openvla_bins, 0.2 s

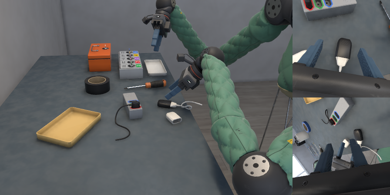R 38 -218 1112, -23 94 -25, 25 31 92, 35. L 97 -23 1045, -68 56 48, 25 -44 86, 73. Camera 528, 0 -89 -45

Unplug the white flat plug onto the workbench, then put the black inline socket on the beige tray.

129 130 127 126 130 127 81 123 128 146 127 128 127 169
